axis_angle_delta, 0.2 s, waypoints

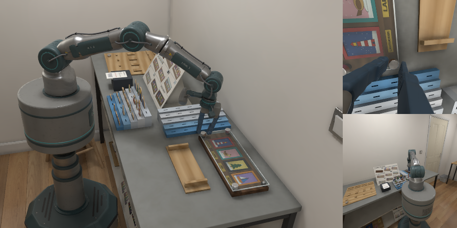R 665 -279 58, -15 3 -99, -96 23 15, 29. Base. Camera 314 -1613 974, 14 84 -52, 99 -14 3

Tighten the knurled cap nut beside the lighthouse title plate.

position: -0.1 0.1 -1.0; rotation: 0.80 0.44 -0.40 0.5
base: 0.0 0.0 0.0
